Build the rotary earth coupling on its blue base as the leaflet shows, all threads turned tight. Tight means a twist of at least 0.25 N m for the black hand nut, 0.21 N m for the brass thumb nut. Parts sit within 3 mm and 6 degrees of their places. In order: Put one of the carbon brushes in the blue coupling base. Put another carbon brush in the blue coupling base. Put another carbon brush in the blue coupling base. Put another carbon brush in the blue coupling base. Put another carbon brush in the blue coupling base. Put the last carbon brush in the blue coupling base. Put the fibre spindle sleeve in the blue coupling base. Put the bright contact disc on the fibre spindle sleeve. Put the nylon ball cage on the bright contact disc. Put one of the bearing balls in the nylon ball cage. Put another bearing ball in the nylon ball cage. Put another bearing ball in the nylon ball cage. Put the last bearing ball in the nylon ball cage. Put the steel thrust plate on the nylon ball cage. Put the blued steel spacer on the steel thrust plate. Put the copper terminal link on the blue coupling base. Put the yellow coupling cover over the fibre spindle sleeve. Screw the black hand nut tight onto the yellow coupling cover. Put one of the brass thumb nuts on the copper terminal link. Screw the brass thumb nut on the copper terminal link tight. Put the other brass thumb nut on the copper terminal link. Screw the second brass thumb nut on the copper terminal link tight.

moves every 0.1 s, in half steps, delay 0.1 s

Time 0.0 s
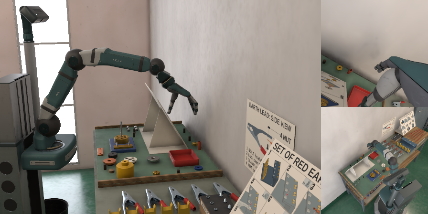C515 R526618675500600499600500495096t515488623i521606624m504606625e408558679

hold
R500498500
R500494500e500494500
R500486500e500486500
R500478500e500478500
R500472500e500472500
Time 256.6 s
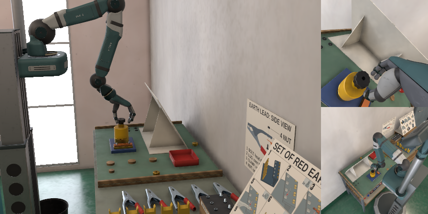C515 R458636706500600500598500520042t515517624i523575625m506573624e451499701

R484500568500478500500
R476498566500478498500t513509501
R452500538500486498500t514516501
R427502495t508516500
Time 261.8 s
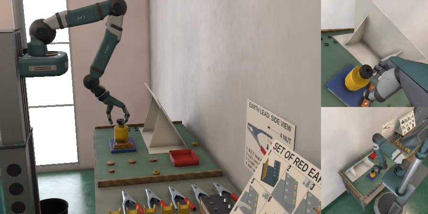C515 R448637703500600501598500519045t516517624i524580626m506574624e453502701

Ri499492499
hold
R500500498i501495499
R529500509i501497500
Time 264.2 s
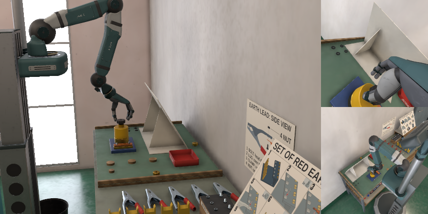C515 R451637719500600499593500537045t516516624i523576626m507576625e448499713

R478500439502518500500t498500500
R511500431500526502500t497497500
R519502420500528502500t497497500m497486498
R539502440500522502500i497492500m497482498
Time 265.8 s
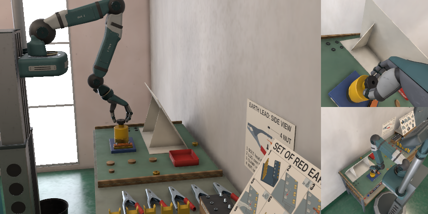C515 R451637712500600500596500529043t517519624i524576625m506576626e450501708

hold
R500500498
hold
R500502502496494499500t499498500i500502500m500502500
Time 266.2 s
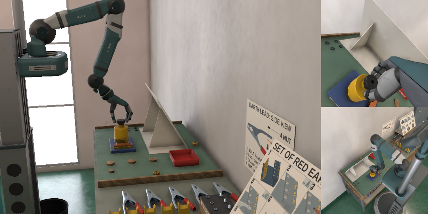C515 R452637711500600500596500529044t516518624i524576625m506576626e450501707

R499502504485476494500
R497502503474458488500i500501500
R495502503469450484500t500499500
R495502505473454483500t500505500i500495500m500494500
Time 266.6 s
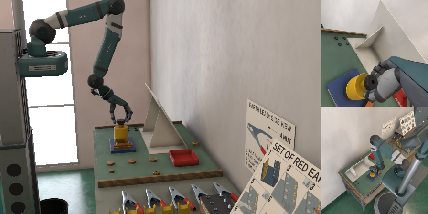C515 R451638712507599488588500548047t515516624i524578625m506578626e450501709

R497502503484472490500
Rt500505500i500495500
Rt500504500i500495500m500499500
R500500500t501510498i499495499m500494498
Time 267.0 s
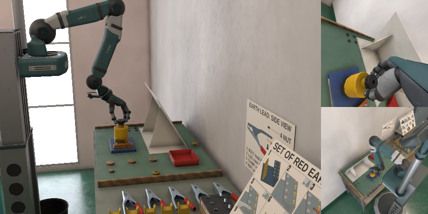C515 R451638712516597479579500562039t515520624i524574626m506574626e450503711

Rt502525493i499487497m500487495
Rt504539485i498480494m499480492
Rt504540484i498480494m499480492
Rt504541484i497478494m499479492
hold
R502498499504506501500
R503498497516526510500
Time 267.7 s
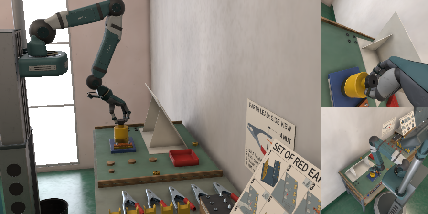C515 R451638712516597479579500562034t515522624i524572625m505572625e450503711

R505498495527544517500
R506498493531552516500
R504498491532552514500t508541483i497480494
R502500490535554510500
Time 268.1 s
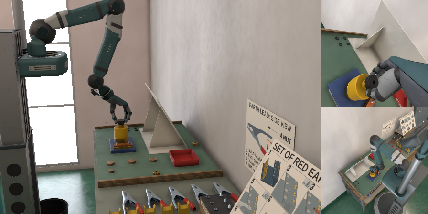C515 R451638712503600493592500540034t511522624i524570625m506572625e450501709

R500500490535554507500
R500500490538554505500
R498502489534548502500t511541483
R498502491520528501500
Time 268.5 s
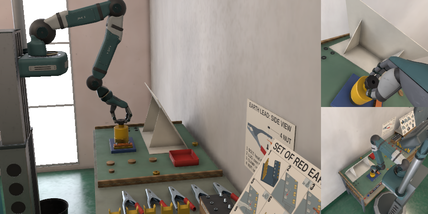C515 R452638712500599517600499504034t510522624i524570625m506572625e452504706

hold
R499502496502504500500
Rt511541483i497480493
hold
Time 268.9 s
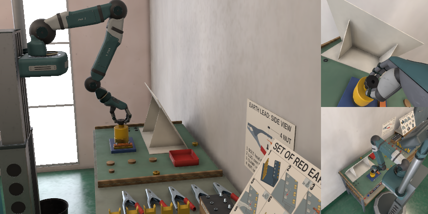C515 R452638712502597525600500492034t512522624i524570626m506572625e453506705

hold
Rt507528491i498487496m500486496
R499500498498498501500t502507499i499497499m500496499
R500500500482476500500t499499500i500501500m500501500
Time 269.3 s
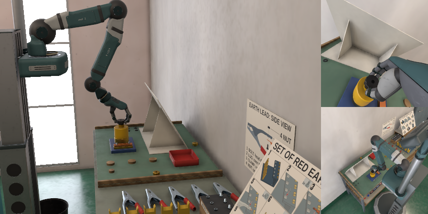C515 R452638712502597525600500492034t513522624i525570626m506572625e453506705

R501500504464450497500t499497500i500503500m500503500
R501500506454436493500t498493499i500506500m500507500
R498500508453430489500t500493499i499507499m500509500
R496500509457432483500t502495500i499505500m500503501
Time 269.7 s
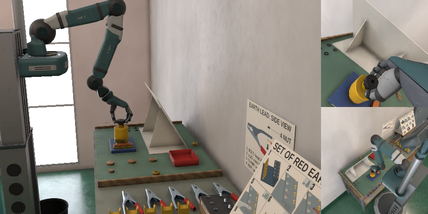C515 R452638711500600504598499522042t513518624i525574626m506576625e451502707

R494500509460436480500t503506501i499495500m500496501
R495500505475458486500t502506500i500495500m500495500
Rt501506500i500495500m500494500
Rt500505500i500495500m500494500
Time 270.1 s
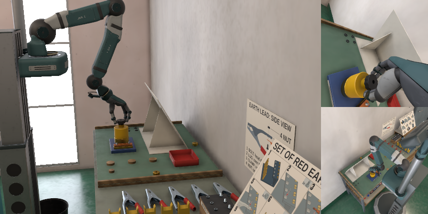C515 R451638712515597480580500561042t515518624i524574626m506576626e450503711

R500500500500500500500t500499500i500495500
Ri500500499m500498500
Rt501515497i499493498m500493497
Rt503532491i498485496m500486495
Rt504542484i497478494m499480491
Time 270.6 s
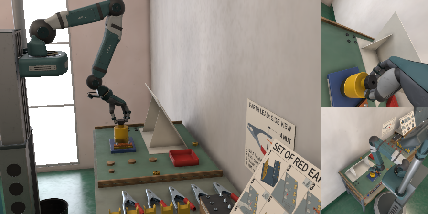C515 R452638712516597479579500562038t515520624i524572625m506572626e450503711

Rt504537487i498480495m499482493
R500500500502504500500t504530490i498483496m500484494
R502498499513522507500t505532489i498482495m500483494
R503498495525540516500t505537486i498480494m500481493
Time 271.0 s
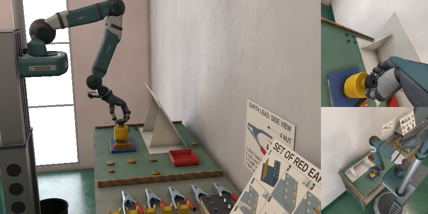C515 R451638712515597481580500560034t513522624i524571625m506571625e450503711

R504498493531550518500t507540484i497479494m499479492
R504498493532552514500
R502500490534554512500t512541484
R501500488535554509500t514541484
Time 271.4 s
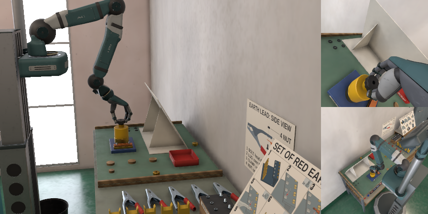C515 R451638712501600500596499529034t508522624i524569625m506572625e450501708

R499500487536554505500
R499502487534550502500
R498502489522532501500t515540483
R500502492510514500500
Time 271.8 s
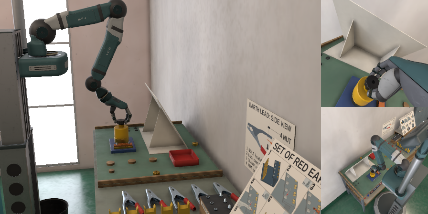C515 R452638712502597524600500494033t508523623i525569625m505572625e452505705

R499502494t516540484i496479493
hold
hold
Rt512531490i497484495m500483494
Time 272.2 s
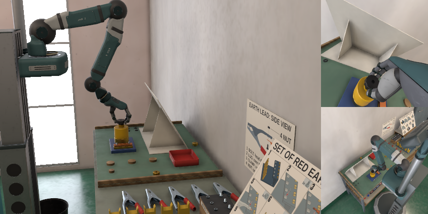C515 R452638712502597526600500492033t510523624i525570626m505572625e453506705

Rt504511498i499494499m500494499
Rt499499500i500501500m500501500
Rt499497500i499503500m500503500
Rt500495500i499505500m500505500
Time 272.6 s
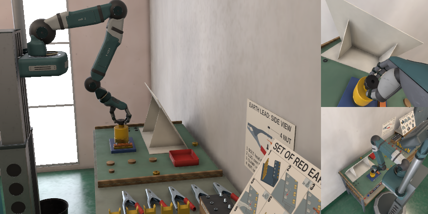C515 R451638712502597526600500491036t510521624i526572626m505573625e453506705

R500500498t503491500i499508499m501509500
Rt504494500i498507499m501506500
Rt504498500i499503499m501501500
R500500500496496499500i499499500m501497500
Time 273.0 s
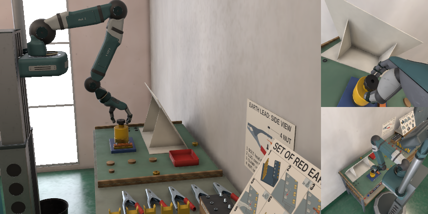C515 R451638711502597526600500491051t513514624i524580625m506581625e453506704

R501500502480474499500
R502498507461448499500t501501501
R500498510454434493500
R498498510455432489500
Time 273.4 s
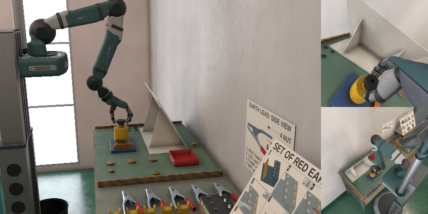C515 R452638711499600508599500516048t514515624i524578625m506578625e452503706

R496500507457430483500
R494500507460434478500t501505500i500495500m500495500
R495502505475458484500
Rt500505499m500495500
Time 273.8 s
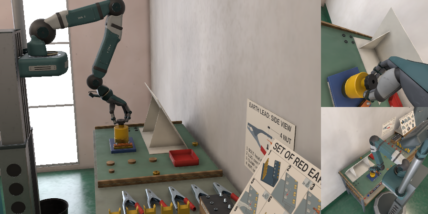C515 R451638712515597481580500559043t515517625i524576625m506575625e450502710

R500500500t500505500i500496500m500501500
Rt500500499i500496500m500501500
Rt500507499i500497500m500496499
Rt502523494i499489497m500487496
Rt503530491i498486496m499484495
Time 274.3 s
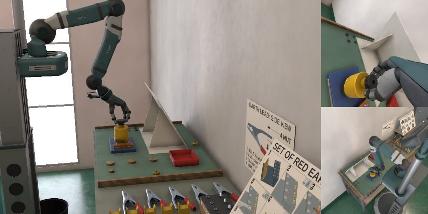C515 R451638712516597480579500561038t515520624i524573626m506574625e450503711

hold
Rt502530490i498485496m499484495
R500500500501504502500t503532489i498483496m500483494
R503498497512522509500t504536486i498481495m500481493
R505498495523540516500t504538485i498480495m500480493
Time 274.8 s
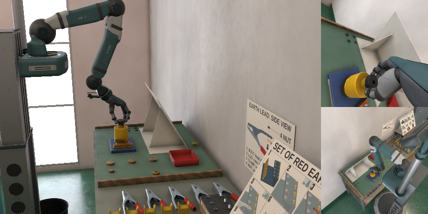C515 R451638712515597480579500561034t515522624i523572625m506572625e450503711

R506498493531550516500t506540484i498480494m499479492
R504498491534554514500
R502498490534554512500t511540483
R502498490535554509500t514539484
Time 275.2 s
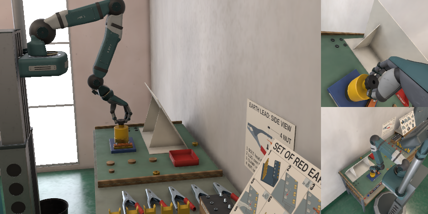C515 R451638712501600497594499533033t508523623i526570625m506572625e450502708

R501500488536554505500t517539484m499478492
R501500486534550502500t521539484i495482494
R501500488522532501500
R499500494t524538484i495481493
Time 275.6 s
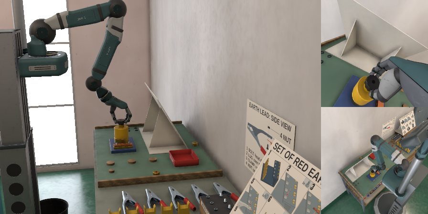C515 R451638712501597522600500497031t502525622i526569625m507573625e452505705

R499500496502504500500
Rt525539484i496480493
Rt517530491i497484496m499483494
Rt506511499i499494499m500494499
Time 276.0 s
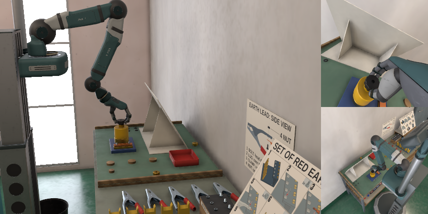C515 R451638712502597526600500492032t505525623i525571625m506573625e453506705

R500500498498498500500t498499499i500501500m500501500
R502500500480474499500t499497500i500503500m500503500
R501500504462448497500t500496500i500505500m500505500
R501500506454434493500t506490501i499508500m500509500
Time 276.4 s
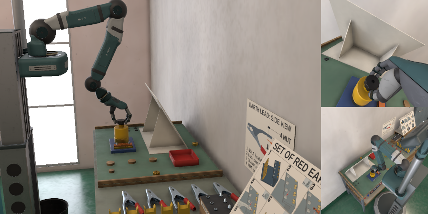C515 R451638712501598520600500499036t504523623i525573625m506574625e452505705

R498500508455432489500t510491501i499506500m500504500
R496500507457432483500t509495501i499502500m500499500
R494500507460436478500t507506501i499495500m500495500
R495500503475458486500t503506501i500495500m500495500
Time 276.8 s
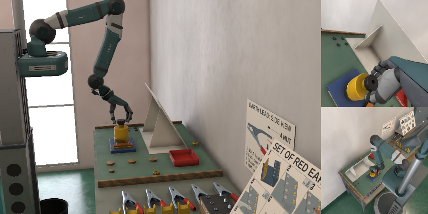C515 R452638712507599488589499546051t512514624i524580625m506580626e450501709

Rt502506500i500495500m500495500
Rt500504500i500495500m500495500
Rt500504500i500495500m500495500
Rt500499500i500499500m500499500
